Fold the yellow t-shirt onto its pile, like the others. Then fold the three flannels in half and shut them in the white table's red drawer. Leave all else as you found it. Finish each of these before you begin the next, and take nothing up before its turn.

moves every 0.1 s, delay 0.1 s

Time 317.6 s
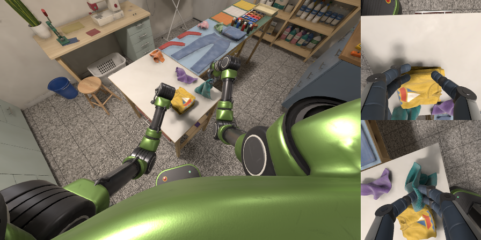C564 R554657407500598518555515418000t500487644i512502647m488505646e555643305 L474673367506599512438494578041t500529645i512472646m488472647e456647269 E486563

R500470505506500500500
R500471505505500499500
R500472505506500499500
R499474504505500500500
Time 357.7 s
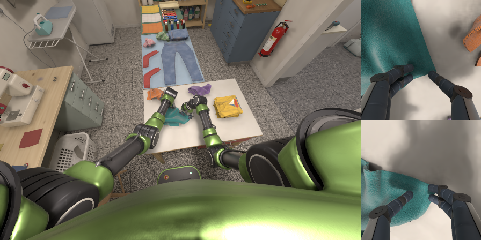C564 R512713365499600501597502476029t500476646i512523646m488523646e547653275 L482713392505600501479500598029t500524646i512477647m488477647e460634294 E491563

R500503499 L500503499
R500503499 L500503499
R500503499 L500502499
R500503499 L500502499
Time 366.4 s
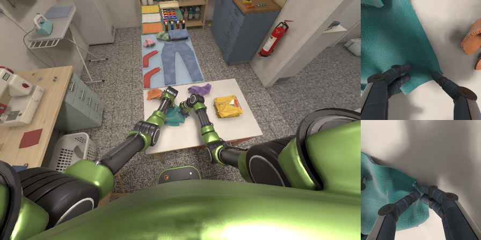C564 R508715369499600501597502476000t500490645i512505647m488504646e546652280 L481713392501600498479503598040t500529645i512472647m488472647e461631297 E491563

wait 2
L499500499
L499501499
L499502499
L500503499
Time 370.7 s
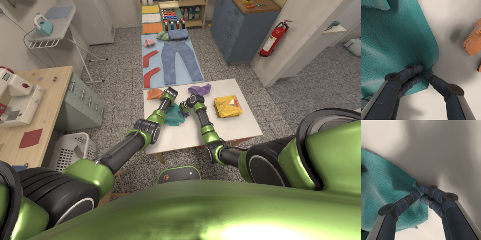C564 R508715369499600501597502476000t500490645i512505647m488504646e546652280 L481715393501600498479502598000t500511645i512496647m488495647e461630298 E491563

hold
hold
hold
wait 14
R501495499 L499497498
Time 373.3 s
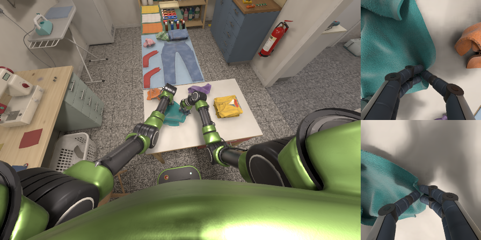C564 R509706369497600503598504480000t500490645i512505647m488504646e546652279 L479706392503600498475503597000t500510645i512496647m488495646e459634294 E491563

R497478495503493500500 L491478491501493497500
R496478494503492500500 L489478488501492497500
R496478493503492500500 L487478486501492497500
R495477492503491500500 L486478483501492497500
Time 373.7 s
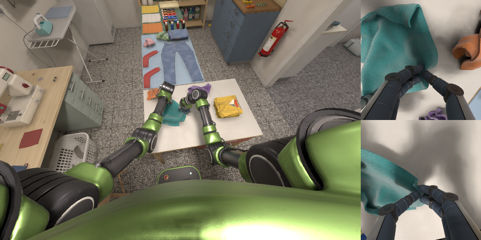C564 R508699367496600506599504488000t500490645i512505647m488504646e546653278 L477699390506600499468503595000t500510645i512496647m488495646e458637290 E491563

R494477492504491501500 L485478482501492497500
R493477491504491501500 L485478480501491497500
R493478491504491501500 L485478480501491497500
R493478492504491500500 L485479480501491496500
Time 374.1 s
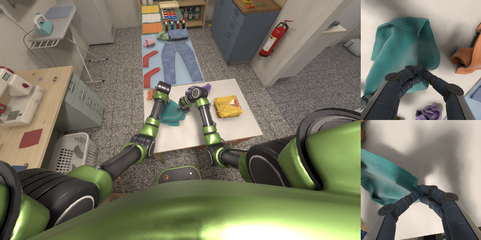C564 R506692365495599510600505498000t500490645i512505647m488504646e546653277 L472692384510600501459503591000t500510645i512496647m488495646e455642284 E491563

R493478493505491500500 L485479480502491497500
R493478493507491499500 L485479481503491497500
R493479493509491499500 L486479481505490498500
R493479493510492499500 L487479482506490498500
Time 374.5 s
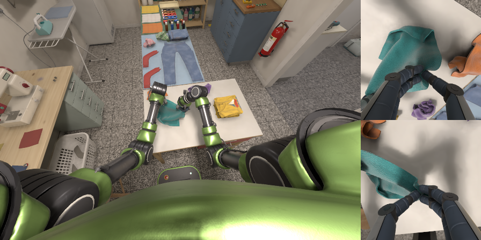C564 R504685363494599515600505509000t500490645i512505647m488504646e546653276 L468686379513599505450502587000t500510645i512496647m488495646e452646278 E491563

R492480493511492499500 L488479482507490498500
R492480494511492498500 L488480482507490498500
R492481494511492498500 L487481482507491498500
R492482494511493498500 L488481483506491498500
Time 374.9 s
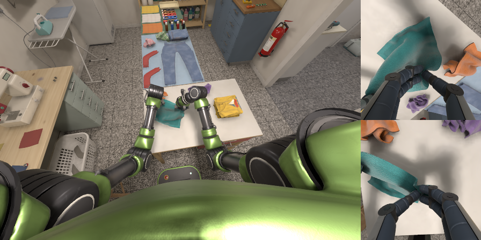C564 R501679362493596526598502518000t500490645i512506647m488504646e546654273 L464679373514598514441497581000t500510645i512496647m488495646e450649271 E491563

R492483494510493499500 L488482484506491498500
R492483495510493499500 L489483484506491498500
R493484495510493499500 L490484484506491498500
R493485495509494499500 L490485484506492499500i500522488
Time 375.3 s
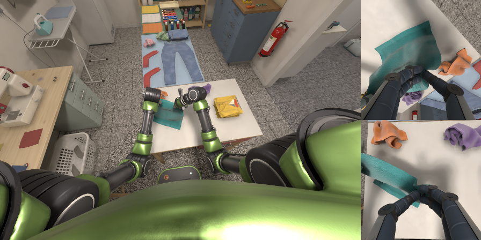C564 R499673361492593537597498525000t500490645i512506647m488504646e546654270 L460674369515596522433493574000t500510645i512496646m488495646e449652264 E491563

R493486495509494499500 L491486485506492499500
R493487496508494499500 L491487486505493499500
R493489497508495499500 L492488487505493499500
R493490497507495499500 L493489487504494499500
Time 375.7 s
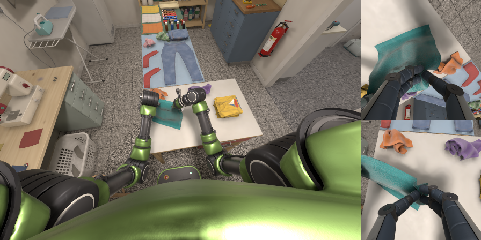C564 R497669360491589545595494531000t500490645i512506647m488504646e547655268 L457669365514594530427489568000t500510645i512497646m488495646e448653259 E491563

R494491497507496499500 L493490488504494499500
R495491497506496499500 L494491489504495499500
R495492497506496499500 L495492491503495499500
L496494493
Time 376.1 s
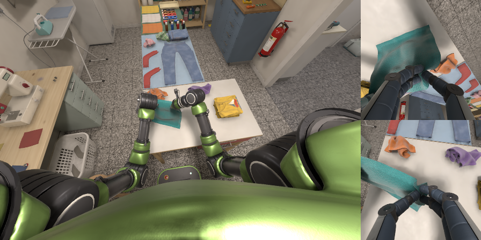C564 R495666360489585551593491535000t500490645i512506647m488504646e547655266 L455666361513593535423487562000t500510645i512497646m488495646e447654255 E491563

hold
L499499498501499500500
L500499499
hold
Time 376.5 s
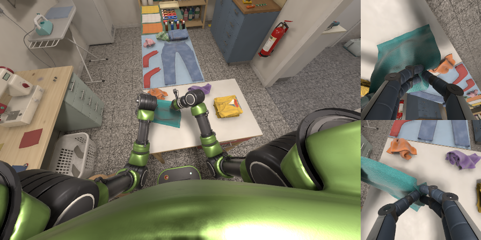C564 R494665360489584553592489537000t500490645i512506647m488503646e547655266 L454666360512592536421487560000t500510645i512497646m488495646e447655253 E491563

hold
hold
hold
hold
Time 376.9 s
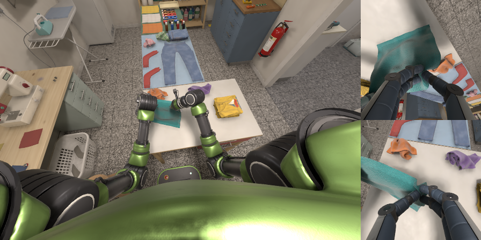C564 R494665360489584553592489537000t500490645i512506647m488503646e547655266 L454665360512592537421487560000t500510645i512497646m488495646e447655253 E491563

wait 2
R500498499
R500494499e500495501 L500495499e500495501
R500487499e500488501 L500487499e500488501
R500478499e500480501 L500478499e500480501
R501471499e499475502 L500470499e500474503
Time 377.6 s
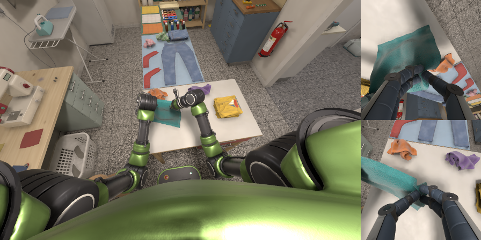C564 R494665360489584553592489537000t500490645i512506647m488503646e547656266 L454665360512592537421487560000t500510645i512497646m488495646e447655253 E491563

R501467499e499472503 L500467499e500472503
R501467499e499471503 L500467499e500471503
R500469499e499471501 L500469498e500471501
R500470498e500471501 L500470499e500471501
